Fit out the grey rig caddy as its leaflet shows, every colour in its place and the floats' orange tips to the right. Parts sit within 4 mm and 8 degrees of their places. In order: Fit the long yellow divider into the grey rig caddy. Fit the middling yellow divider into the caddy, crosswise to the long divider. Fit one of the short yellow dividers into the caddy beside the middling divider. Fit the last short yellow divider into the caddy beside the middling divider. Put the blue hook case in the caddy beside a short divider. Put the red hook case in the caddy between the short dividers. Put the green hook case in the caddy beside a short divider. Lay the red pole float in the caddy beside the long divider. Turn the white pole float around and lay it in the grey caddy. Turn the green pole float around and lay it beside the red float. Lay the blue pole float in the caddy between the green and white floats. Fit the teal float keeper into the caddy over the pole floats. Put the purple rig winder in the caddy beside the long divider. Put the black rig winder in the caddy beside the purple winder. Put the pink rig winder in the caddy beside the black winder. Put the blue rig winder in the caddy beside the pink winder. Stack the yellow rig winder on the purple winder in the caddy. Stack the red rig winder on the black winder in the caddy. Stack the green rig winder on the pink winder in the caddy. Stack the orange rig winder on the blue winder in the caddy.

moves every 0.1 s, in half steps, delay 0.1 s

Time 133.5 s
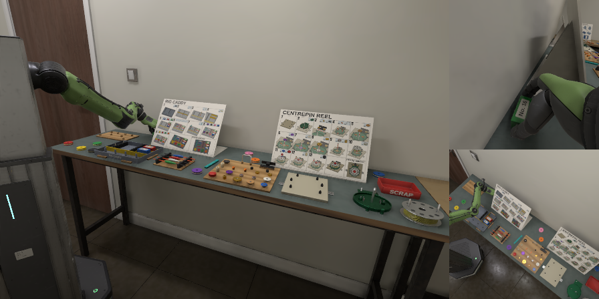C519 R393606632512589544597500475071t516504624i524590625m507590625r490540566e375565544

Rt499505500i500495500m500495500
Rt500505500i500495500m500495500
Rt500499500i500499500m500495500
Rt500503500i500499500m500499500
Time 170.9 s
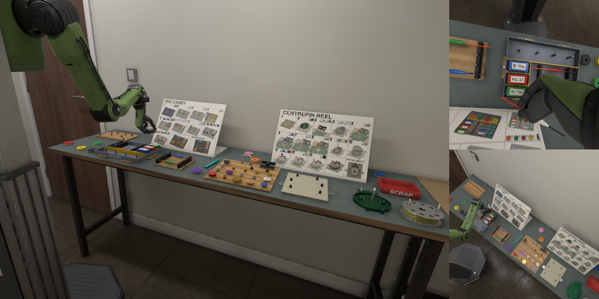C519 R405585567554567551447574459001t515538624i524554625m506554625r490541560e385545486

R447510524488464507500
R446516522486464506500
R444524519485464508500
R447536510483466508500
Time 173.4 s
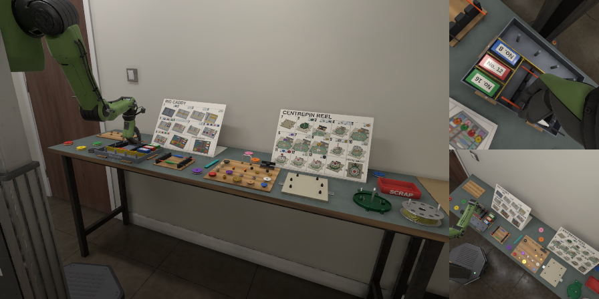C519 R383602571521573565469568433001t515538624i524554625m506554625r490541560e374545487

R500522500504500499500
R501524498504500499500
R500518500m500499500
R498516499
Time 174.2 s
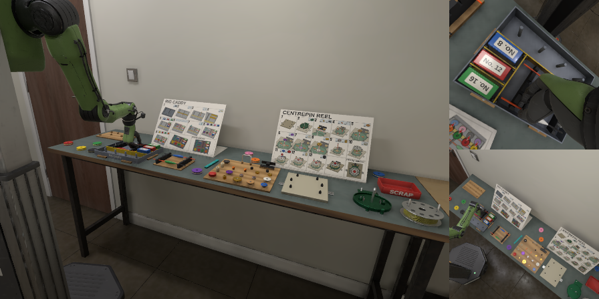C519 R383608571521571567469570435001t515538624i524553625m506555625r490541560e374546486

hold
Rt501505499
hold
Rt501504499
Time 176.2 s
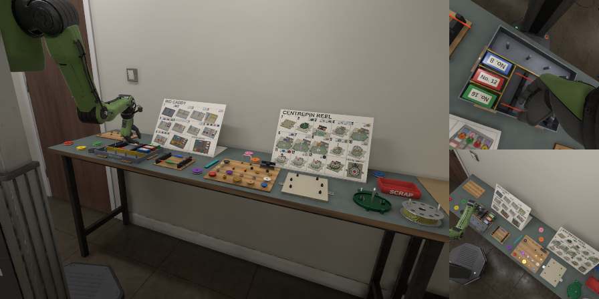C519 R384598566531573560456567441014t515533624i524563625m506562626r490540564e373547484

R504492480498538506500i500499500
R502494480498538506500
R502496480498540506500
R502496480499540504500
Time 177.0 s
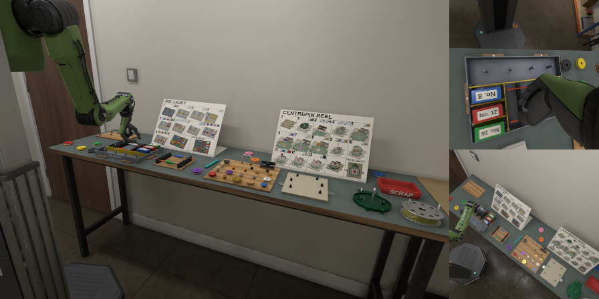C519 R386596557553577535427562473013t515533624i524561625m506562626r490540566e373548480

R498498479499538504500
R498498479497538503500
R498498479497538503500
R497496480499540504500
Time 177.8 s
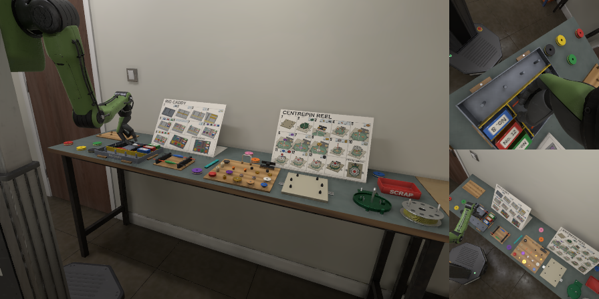C519 R385595547559581502420558515013t515533624i524561625m506562626r490540566e373550476

R495498482497538503500
R493498481497538503500
R493500481499538504500
R492500483499540504500
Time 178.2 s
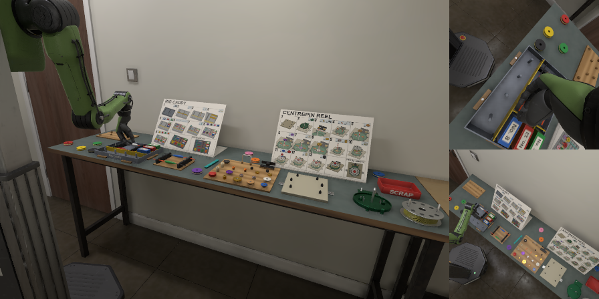C519 R383595543555582485425556535013t515533624i524561625m506562626r490540566e373550474

R492498483499540504500
R492498485497538503500
R492498485497538503500
R492498485499538504500
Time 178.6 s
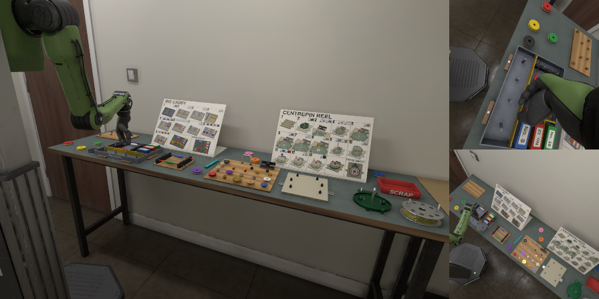C519 R381595539546583470436555554013t515533624i524561625m506562626r490540566e373551472

R490498485499538502500
R490498485499538504500
R491498487497540503500
R491498487499540504500
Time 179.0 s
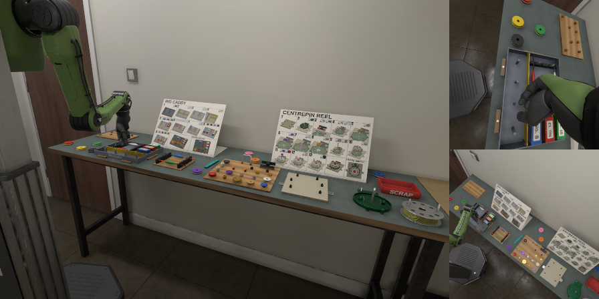C519 R379595535535584458452554569013t515533624i524561625m506562626r490540566e373551470

R491500489499538502500
R491500487499538502500
R491498489498538501500
R493498490498538501500
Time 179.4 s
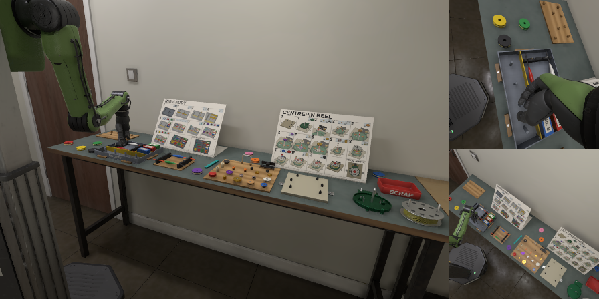C519 R377594533520584450472554579013t515533624i524561625m506562626r490540566e373552468

R492498491498538501500
R492498491499538502500
R490498491499540502500
R492500491499540502500
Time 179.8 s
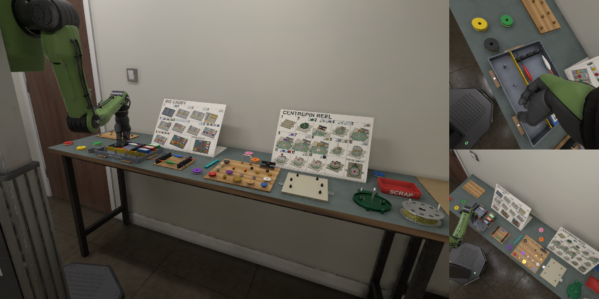C519 R374594531504584445493555583013t515533624i524561625m506562626r490540566e373552466

R491500493498538501500
R493498494498538501500
R493498496499538502500
R493498494499538502500
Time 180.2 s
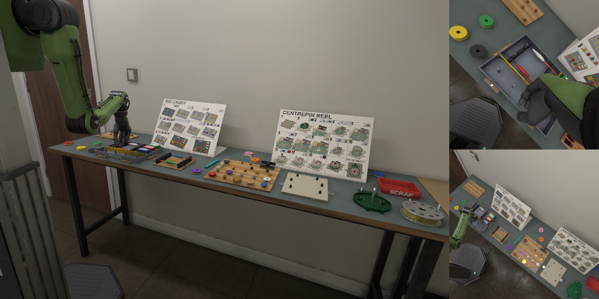C519 R372594529488583445515556582013t515533624i524561625m506562626r490540566e373552464

R493500494498538501500
R495498494498538501500
R495498496499540502500
R495498496499540502500
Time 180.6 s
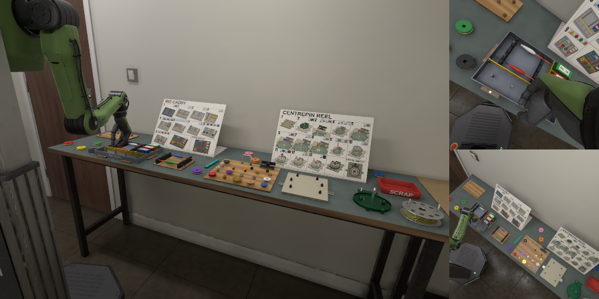C519 R370593528472582450536557574013t515533624i524561625m506562626r490540566e373553462

R495500496499538502500
R497500497498538501500
R499500498498538501500
R499498498499538502500
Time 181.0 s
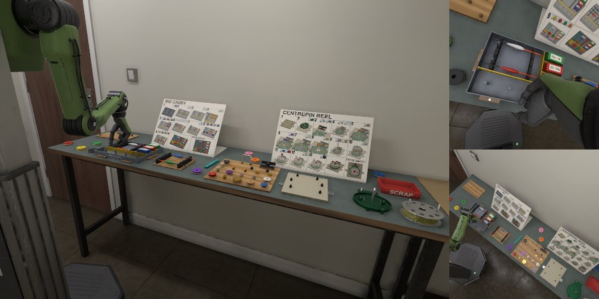C519 R369593528458581459554558561013t515533624i524561625m506562626r490540566e373553460

R499498496499538502500
R499500496498538501500
R501500496498540501500
R502500499500540500500
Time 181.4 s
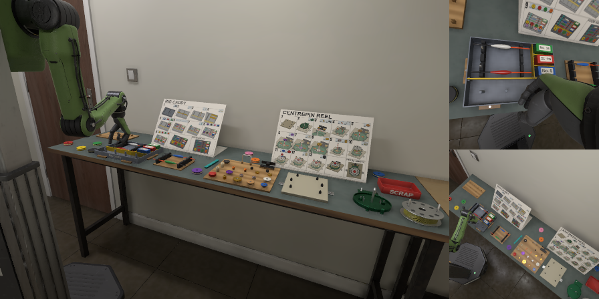C519 R368593528448581471568559544013t515533624i524561625m506562626r490540566e373553458

R503500497500538500500
R501500496498538501500
R501500496498538501500
R503500497499538502500
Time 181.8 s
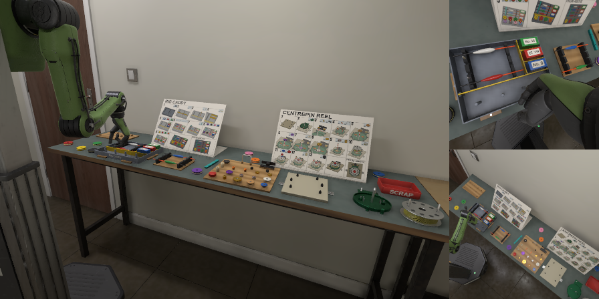C519 R368593528442580486577560523013t515533624i524561625m506562626r490540566e374553456

R505500497500538500500
R506498495500540500500
R506500495498540501500
R506500495498538501500
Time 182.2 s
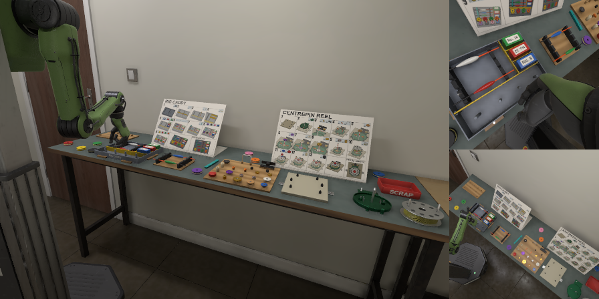C519 R369593528440580502580560501013t515533624i524561625m506562626r490540566e374553453

R506500495498538499500
R506500493500536500500
R503500497500524500500
R502500499
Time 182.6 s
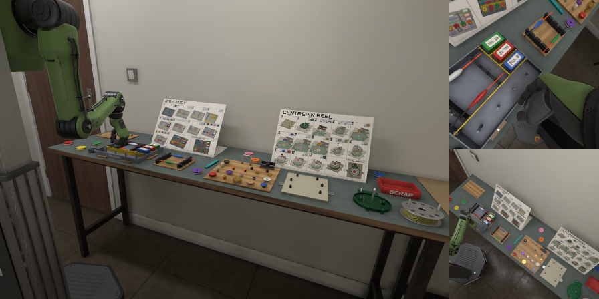C519 R371593527442580517577561480013t515533624i524561625m506562626r490540566e373553451

hold
hold
R503502497500514500500
R506502495498530499500
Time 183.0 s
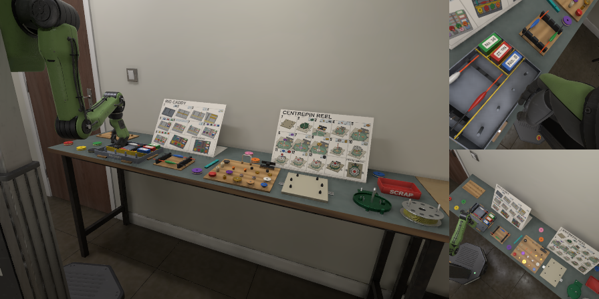C519 R371593527442580518577560478013t515533624i524561625m506562626r490540566e374553451

R507500491498538499500
R507500491498540499500
R509502492500540500500
R509502492500538500500
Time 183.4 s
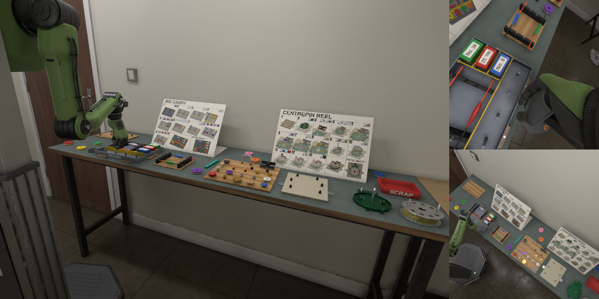C519 R373593526449580532568560458013t515533624i524561625m506562626r490540566e374553449

R509502490498538499500
R509502490498538499500
R509502490498538499500
R510504488500538500500
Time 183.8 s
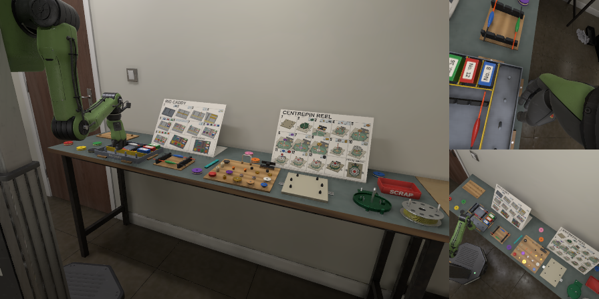C519 R375594525460580544554560441013t515533624i524561625m506562626r490540566e374553447

R510504488500540500500
R510504486498540499500
R510506486498538499500
R510508486498536499500
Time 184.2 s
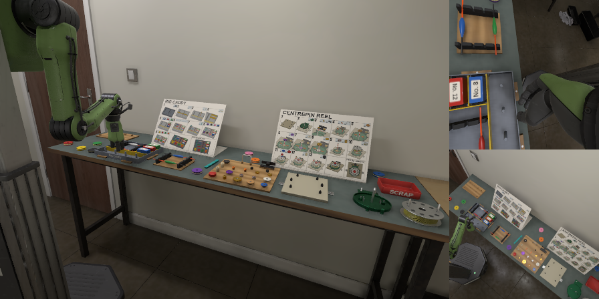C519 R378595522474581553535559428013t515533624i524561625m506562626r490540566e373553444

R507512490500530500500
R505514491500522500500
R502512494500512500500
hold
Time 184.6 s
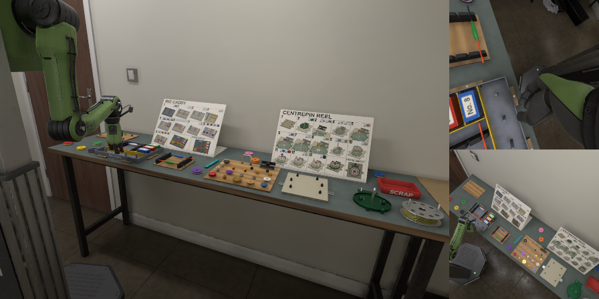C519 R379597520485581557521559422013t515533624i524561625m506562626r490540566e374553442

R500500500
R500498500500500500500
B501500499
B507500491
B518500477
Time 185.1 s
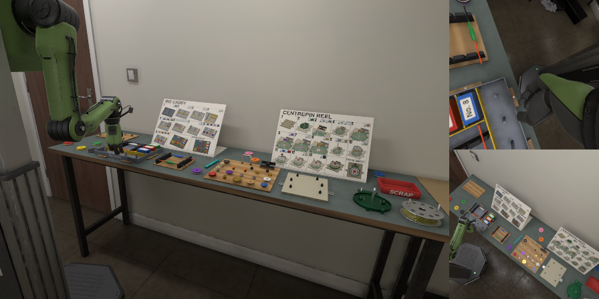C519 R380597520485581557520559422013t515533624i524561625m506562626r490540566e373553442

B531499462
B543499452
B551498442
R501502502 B555498435
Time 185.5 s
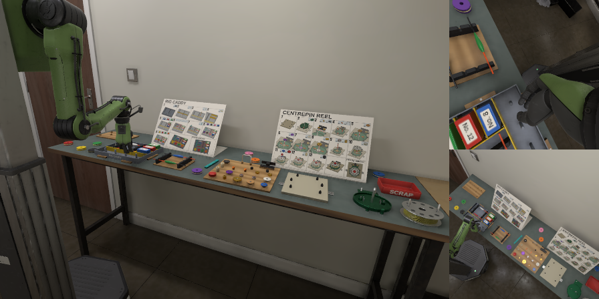C519 R392597526493581559510559420013t515533624i524561625m506562626r490540566e375553448

B555497432
B551498436
B544499444
B533499459
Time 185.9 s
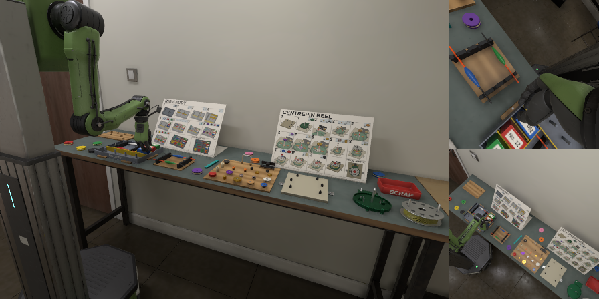C519 R412597535504581559494559419013t515533624i524561625m506562626r490540566e380553461

B520500473
R499498498 B508500487
R497498497 B500501485
B498501468
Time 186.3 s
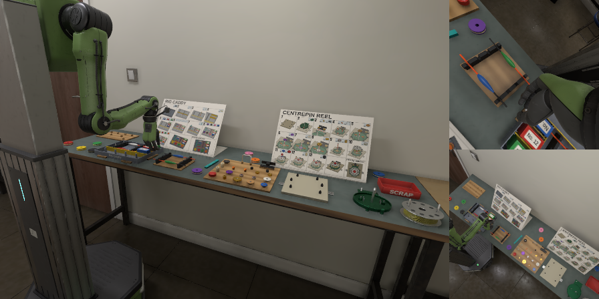C519 R419598537508581558489559420013t515533624i524561625m506562626r490540566e384553466

B499500448
R502500499 B500500436
B500501435
B500501441
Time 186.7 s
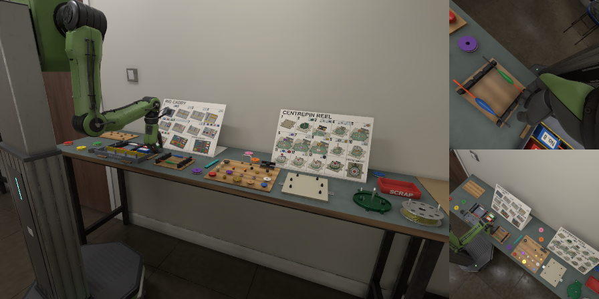C519 R427597525516581557478559422013t515533624i524561625m506562626r490540566e382553461

B500501455
B500501473
hold
R501500502
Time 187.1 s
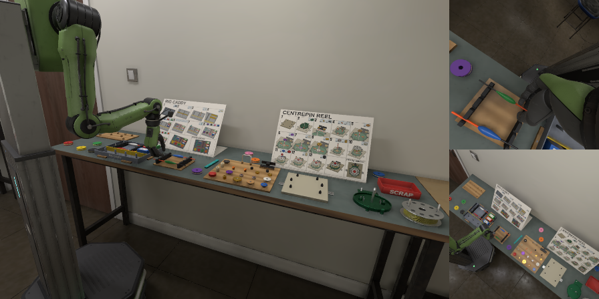C519 R431597515523581554469559425013t515533624i524561625m506562626r490540566e379553456

hold
hold
hold
hold
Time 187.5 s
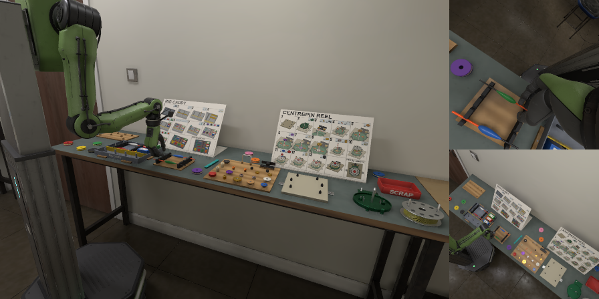C519 R431597515523581554469559425013t515533624i524561625m506562626r490540566e379553456

R498516499 B500500500
R496532499
R496538499
R498532499
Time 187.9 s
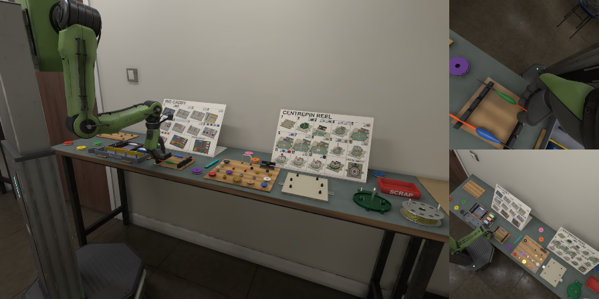C519 R431601515522581555469559425013t515533624i524561625m506562626r490540566e379553455

R500526500
R500522500
R500518500
R500516500
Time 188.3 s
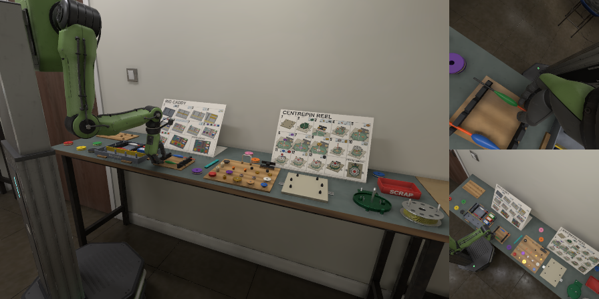C519 R431607515522581555469559425013t515533624i524561625m506562626r490540566e378553455

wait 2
R500500500
hold
Rt500503500i500496500m500495499
Rt500504500i500495500m500494499
